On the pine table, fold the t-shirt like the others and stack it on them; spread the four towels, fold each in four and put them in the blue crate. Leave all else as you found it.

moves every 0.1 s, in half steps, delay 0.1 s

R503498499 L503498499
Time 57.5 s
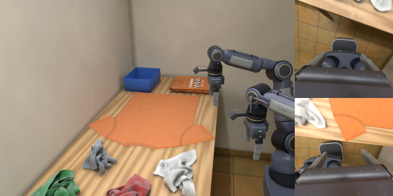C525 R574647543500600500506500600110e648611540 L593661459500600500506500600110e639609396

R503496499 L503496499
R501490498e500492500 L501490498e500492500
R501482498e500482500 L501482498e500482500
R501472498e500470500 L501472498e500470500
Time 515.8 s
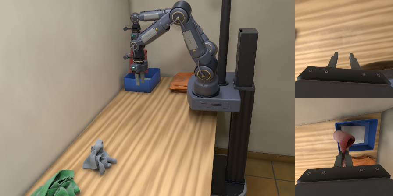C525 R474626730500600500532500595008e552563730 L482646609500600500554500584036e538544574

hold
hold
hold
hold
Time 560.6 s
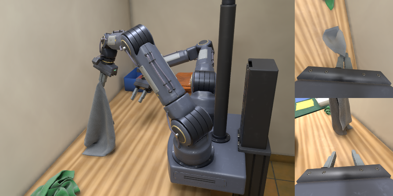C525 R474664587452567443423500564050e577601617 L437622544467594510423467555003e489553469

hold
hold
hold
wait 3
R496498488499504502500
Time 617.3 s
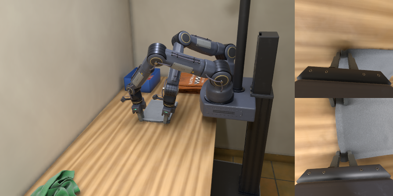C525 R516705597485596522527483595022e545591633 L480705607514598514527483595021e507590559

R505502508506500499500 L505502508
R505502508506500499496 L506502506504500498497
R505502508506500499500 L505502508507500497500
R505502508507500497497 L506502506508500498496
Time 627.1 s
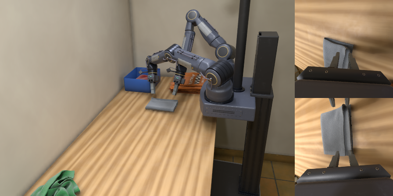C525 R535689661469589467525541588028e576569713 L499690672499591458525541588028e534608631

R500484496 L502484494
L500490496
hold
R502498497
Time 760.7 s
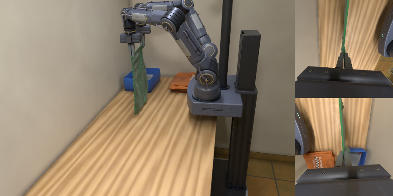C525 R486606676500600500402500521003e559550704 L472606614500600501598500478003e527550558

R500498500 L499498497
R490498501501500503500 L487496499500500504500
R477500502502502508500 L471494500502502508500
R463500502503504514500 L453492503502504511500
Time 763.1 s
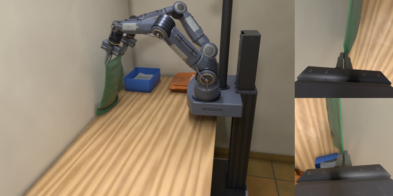C525 R453621681459590512413457525003e551555703 L436618620459590512587543475003e518556560

R563546483497500486500 L567550481496500488500
R561548482496500488500 L567552481497500486500
R563548483496502488500 L567552481497500486500
R563548483496500488500 L567550481496500488500
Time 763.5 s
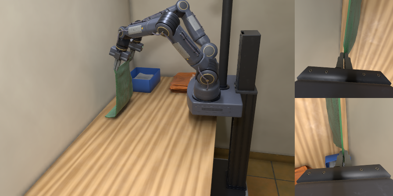C525 R466631678467594510410465526003e554553704 L449629616467594510590534474003e522554556

R560548484498500489500 L564548482497498491500
R562548485497500491500 L564550482497498491500
R561546482497500491500 L564550482497500491500
R563548483498500489500 L564552482498500489500
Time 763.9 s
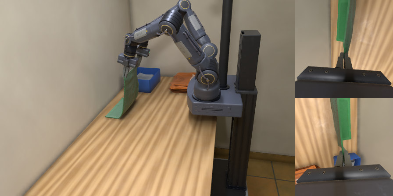C525 R478642674474596507408472527003e556552704 L462639613473596508592528474003e526552554

R560548484498500489500 L562550481498500489500
R559550483497500491500 L562552481497500491500
R557550485497500491500 L559552483497500491500
R559554486498500492500 L559554483497500491500
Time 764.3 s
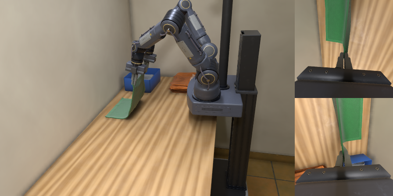C525 R490652671480598505406479527003e556552704 L474650609480598506594521473003e527551553

R557556485498500492500 L559556483497500491500
R555556485498500492500e480512501 L559558483497500491500
R552554486498500492500 L555556485498500492500
R554556487498500492500 L556560484498500492500
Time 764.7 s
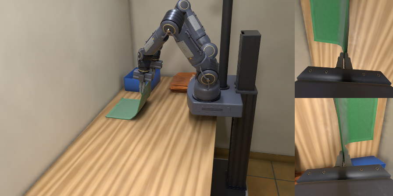C525 R501663668486599504405485527003e553554704 L486662606487599504595514473003e525553554

R552556486498500492500 L553558484497500493500e475516505
R552556486497500493500 L553560484497500493500
R549558486497500493500 L552560486497500493500
R548558488498500492500 L550560485497500493500
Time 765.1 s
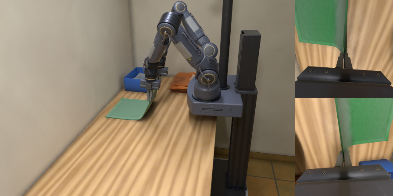C525 R511676665491600502404491528003e546557701 L496675602491600503596509473003e520556556

R548558488498500492500 L549560486497500493500
R549560486497500493500 L550564485497500493500
R546560487499500494500 L549564486497500493500
R545558489499500494500 L546562487497500493500
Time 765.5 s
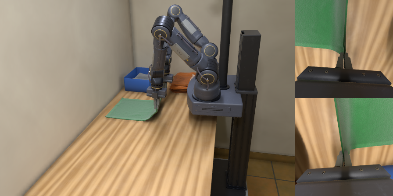C525 R521688662496600501404496528003e537562695 L506688600496600501596504472003e512561563

R545560489499500494500e451538461 L546564487497500493500
R537554491499500494500e456540465 L539556487
R534550491499500494500e459538467 L535550489498500496500
R526538493 L527538491
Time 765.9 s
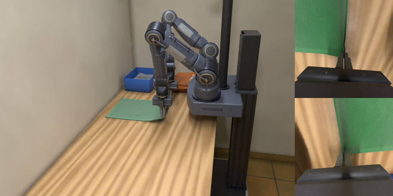C525 R529700660500600500404500528003e528569687 L515700597500600500596500472003e504569571

R520526494498500499500 L518526495499500497500
R513512499 L509514497
hold
L503500499
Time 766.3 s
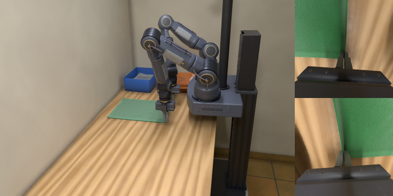C525 R532705659501600499404501528003e526572686 L517705596502600500596498472003e501574571

hold
L503500499500500500504
hold
R503500499501500498506 L504500498500500500506
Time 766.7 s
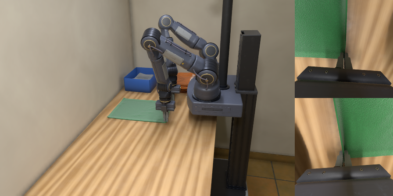C525 R532705659501600499404501528003e526573686 L518705596502600500596498472008e501574571

R504498500 L504498498
R506496499500500500512 L504496498499500502507
R506496499 L504494500
R507496497500500500507 L507494500500500500505
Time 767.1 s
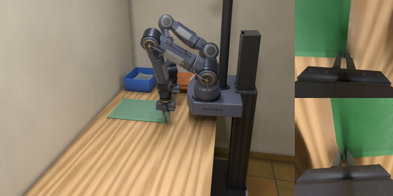C525 R533704659502600500404502528015e526572685 L518704596501600500596499472015e501573571

R508496498 L507494500
R511494498500500500506 L508496498500500500504
R511492498 L510494499
R512490496 L511490498
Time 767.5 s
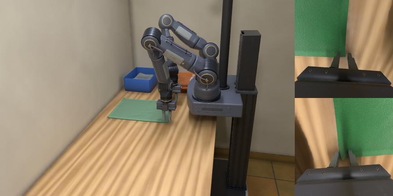C525 R534703658502600500404502528028e526571685 L520703596502600500596498472024e502573570

R514484497 L511482498
R511476498 L511476498
R507472500 L508472498
R503472499 L504470498
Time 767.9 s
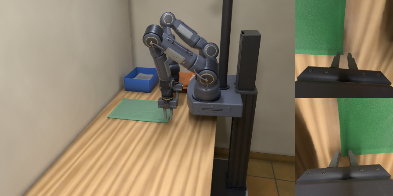C525 R536699658502600500404502528028e530567685 L521699595501600500596499472024e505568570

R501470498 L500470500
R500470500 L499470502
R502474501 L500474500
R502480501 L502478501
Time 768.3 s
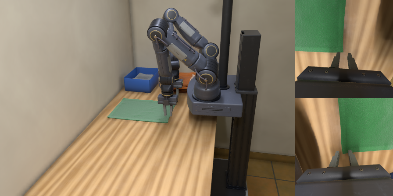C525 R536693658502600500404502528028e535562688 L521692595501600500596499472024e511561569

R500484500 L500484500
R499488502 L499488502
hold
hold
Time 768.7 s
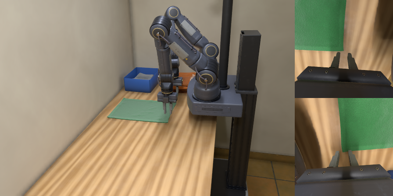C525 R535691658502600500404502528028e537560690 L520691596501600500596499472024e513559567

hold
hold
hold
L501500498
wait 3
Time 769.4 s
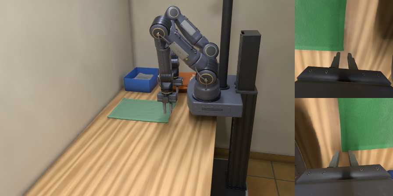C525 R535691658502600500404502528028e537561690 L520691595501600500596498472024e513559567

R488494504 L485494505
R470488509 L469490508500500500503
R453484515 L448486514
R441482517501500503503 L437482517500500500506
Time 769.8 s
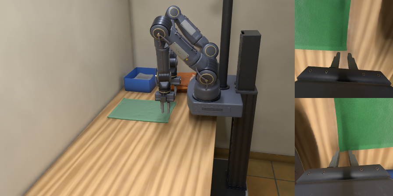C525 R530689660502600500404502528028e538561695 L514689597502600500596498472027e514560564

R430482519 L423480520
R422482521499500502505 L415482521
R416484524500500500500 L411484524501500503500
R416486524502500501507 L409488523501500503505
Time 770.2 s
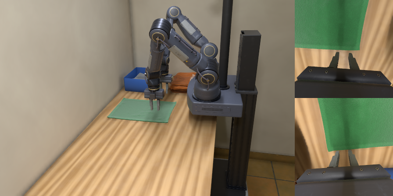C525 R514685664501600500404501528028e539563702 L497686601501600500596499472030e511563559

R416490524 L408490524
R416492524501500503508 L408492524
R414496526499500502500 L411496524
R413498525 L409498523
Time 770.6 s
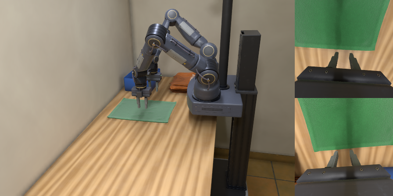C525 R496684669501600500404501528036e536569706 L478684607501600500596499472035e506569560

R416502524498500499500 L412502522498500499500
R414506523499500497500 L411506524499500497503
R414510526499500497500 L413510525499500497500
R414514526499500497500 L411514524
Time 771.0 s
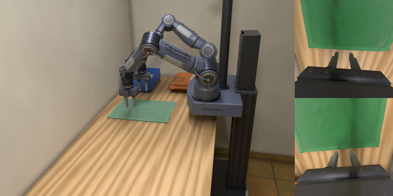C525 R478685675503600499404503528036e529578707 L459686612503600499596497472038e498580564

R414516526499500497500 L414516523498500499500
R413520525499500497500 L414518523499500497500
R413522525 L414522523499500497500
R417524522499500497500 L415526521499500497500
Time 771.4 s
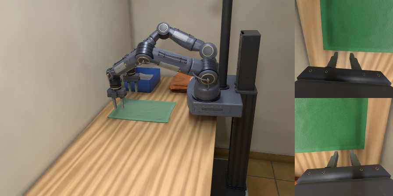C525 R460690680505600498404506528036e521592704 L441690616506600499596494472038e491594573

R427524522 L425524521
R438522519 L439520518500500500500
R454516516 L455514511
R467510510500500500500 L469512508
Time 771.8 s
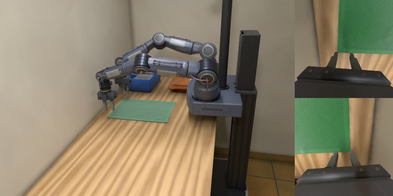C525 R446694684507600498404507528036e515607697 L428695620508600498596492472038e489611585

R485504505 L484504502
L496500502500500500500
R502498501
hold
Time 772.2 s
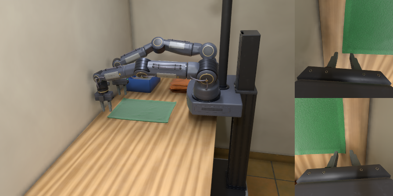C525 R444695685507600498404508528036e514610695 L425695621508600498596492472038e489615588

hold
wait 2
L504498498
L505496496
hold
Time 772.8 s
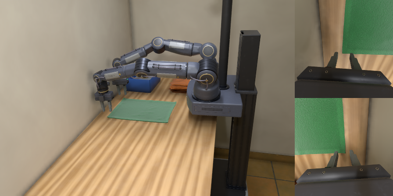C525 R444695685507600498404508528036e513610695 L425695621507600498596492472038e489615588

hold
hold
R503502499 L504504500
R503508499 L506508502
R504514500 L508514503
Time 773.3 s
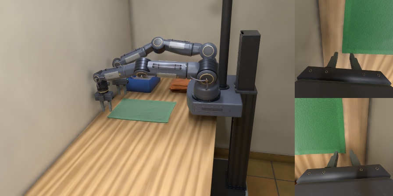C525 R444696685507600498404508528036e513611695 L425696621507600498596492472038e489615588

R507516500 L508516503
R507520500 L508520503
R506522499 L506522502
R503524499 L506524502
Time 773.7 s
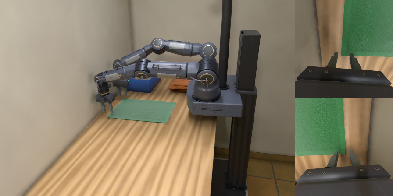C525 R444700685507600498404508528036e513613695 L426700621508600498596492472038e489617588

R503522499 L504522500
R503520499 L504520500
R503518499 L503516499
R503512499 L504512498
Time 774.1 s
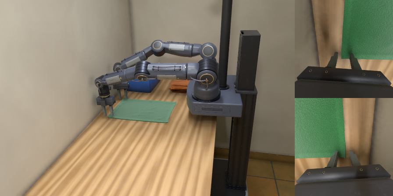C525 R444705685507600498404508528036e513616694 L427705622507600498596492472038e489621589

R503508499 L504508498
hold
hold
R503504499500500500497 L503504499498500499497
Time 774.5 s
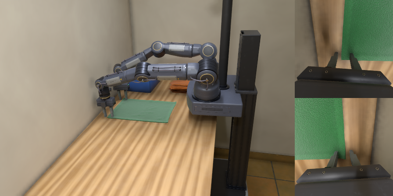C525 R444706685507600498404507528036e513617694 L427706621507600498596493472038e489621589

R503504499500500500497
R503502499500500500495 L504504498500500500494
R506502499 L506504499
L508502498500500500496
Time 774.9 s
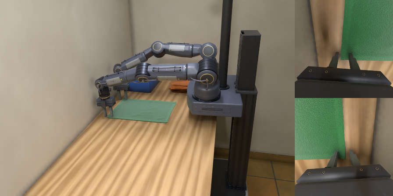C525 R444706685507600498404508528033e513617694 L427706622508600498596492472032e489622590

R508502498501500498496 L509502497498500499500
R508502498499500497493 L509504497498500499496
R508502498 L508502498
R508504498500500500495 L508502498500500500496
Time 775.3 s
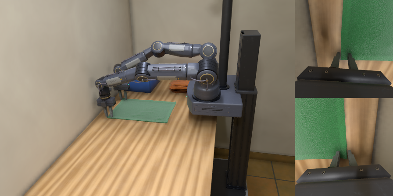C525 R445706685508600497404509528024e513617694 L427706621508600497596492472024e489621589

R508502498 L508502498
R508502498500500500497 L508502498500500500497
R508502498 L508502498
R508502498500500500496 L508502498500500500496
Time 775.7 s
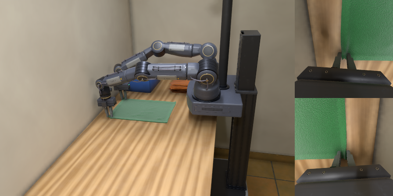C525 R446706684508600497404509528016e513616695 L428706621508600497596491472017e489619588

R508502498 L509502497
R508504498500500500497 L508504498500500500497
R508502498 L508502498
R508502498500500500495 L508502498500500500495
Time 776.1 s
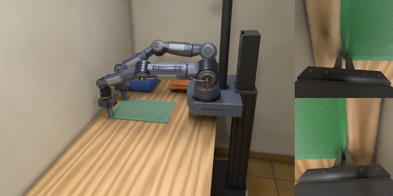C525 R447706684508600497404509528010e513615696 L429706621508600497596492472010e489618587

R508502498500500500495 L509502497500500500495
R508504498
R508502498 L507502497
R508502498e501508506 L508502495
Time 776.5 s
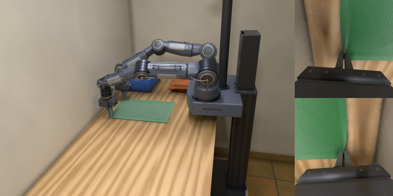C525 R448706684508600497404508528003e514614697 L430706621508600498596492472005e488617586

L507502497500500500490
hold
hold
R508490498 L509490497
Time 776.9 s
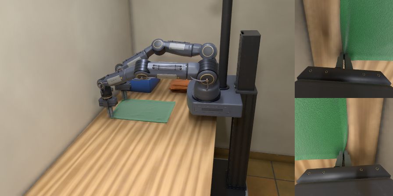C525 R448706684508600497404508528003e514614697 L430706621508600498596492472004e488616586

R514476497 L515476495
R519458496502500501500 L519458493e501462472
R525446495501500503500 L523446494501500503500
R531438492 L531438492
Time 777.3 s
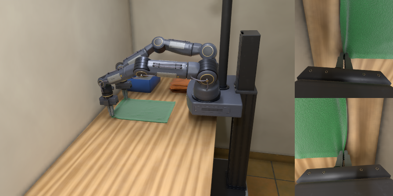C525 R450700683508600498404508528003e516605700 L433700620508600498596492472004e489608580

R537436491501500503500 L540434490
R543436489 L544436488502500501500
R549438486 L547438485
R552442486500500500500 L552444486501502503500
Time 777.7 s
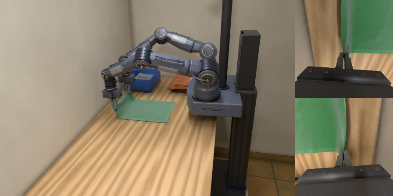C525 R458687681506600498404506528003e522591704 L440687618506600498596494472004e492592572

R555446485 L556446486
R560450484502500501500 L560450484501500503500
R561458482501502503500e538450515 L560456484502500501500
R564460482 L563460483501502503500
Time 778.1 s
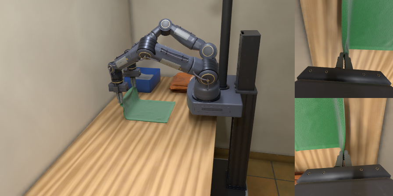C525 R469677678505600499404505528003e530578707 L452677615504600499596496472004e499579566

R566462483 L566462483501502503500
R567466481500500500500 L567466481
R570472481501500503500 L570472481501500503500
R572482480 L571482482501500503500
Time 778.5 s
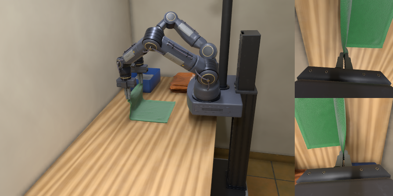C525 R484669673503600499404503529003e539568708 L467669610502600499596498471004e507567560

R572492480502502501500 L573494483501502503500
R571508482502502501500 L571508482501502503500
R571520482 L571520482
R568530482499500502500 L568528482501500503500
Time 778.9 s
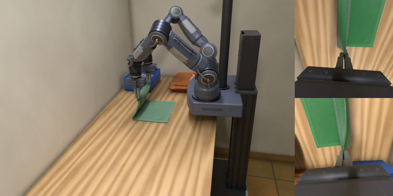C525 R497670670502600500405502530003e545561707 L479670607500600500595500470004e514561557

R566534483 L566532483502500504500
R563538483501500503500 L563538483e504496498
R560542484 L559542483501502503500e495502504
R556548484 L557550485501502503500
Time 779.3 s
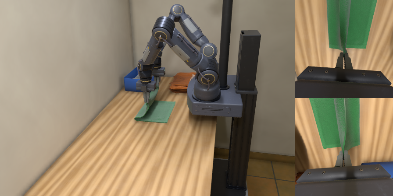C525 R510677666500600500405500530003e544560704 L492677604498600501595502470004e515560557

R555552485500502500500e472512477 L554552487
R551554487501502503500e466516468 L551554487501500503500
R548556488 L546556487
R541552488 L540552490501500503500
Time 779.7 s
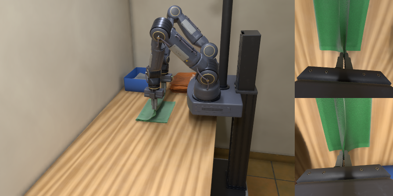C525 R520688663499600500405499531003e538563698 L503688601496600501595504469004e511562564

R533546490 L531544492
R523534494 L525534495
R517524496 L519524496
R511514498 L511512498
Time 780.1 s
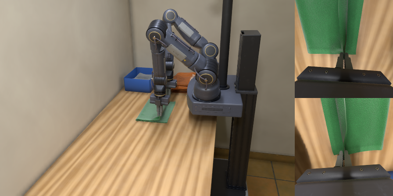C525 R526697662499600500405499531003e532566690 L509697599496600501595504469004e507565572

R506504499 L503504499501502503500
hold
hold
hold
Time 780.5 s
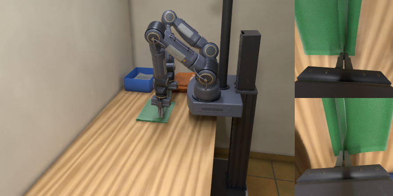C525 R527698661499600500405499531003e531566689 L510698599495600501595505469004e507566572

hold
hold
L500498500
L499498502
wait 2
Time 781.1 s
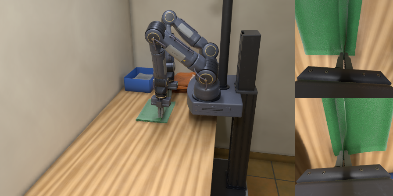C525 R527698661499600500405499531003e531566689 L509698599495600501595505469004e507566572

hold
R506504499 L506504499
R508510498 L509512497
R514520497 L515520495
R517524496 L519524496
